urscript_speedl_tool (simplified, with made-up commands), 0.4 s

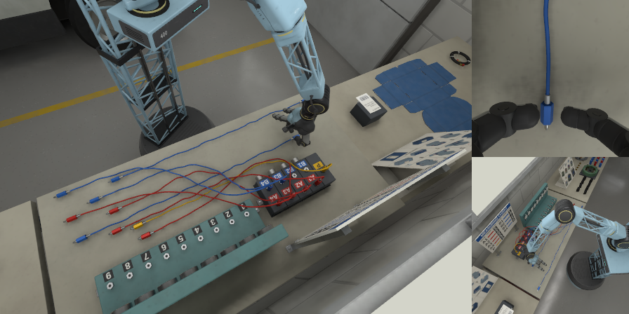R 318 869 551, 1 100 9, -47 -8 88, 22, tips 0 -24 158, 30 122 160, 0 22 160, -30 125 157. Base. Camera 907, 6 89 44, 100 -6 0

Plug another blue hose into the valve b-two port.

speedl(in_tool([0.004, -0.005, 0.061, -0.02, 0.01, -0.01]), a=5)
rq_move(218)
set_thumb([0.000, 0.000, 0.000])
set_index([0.000, 0.000, 0.000])
set_middle([0.000, 0.000, 0.000])
set_ring([0.000, 0.000, 0.000])
set_base([0.000, 0.000, 0.000])
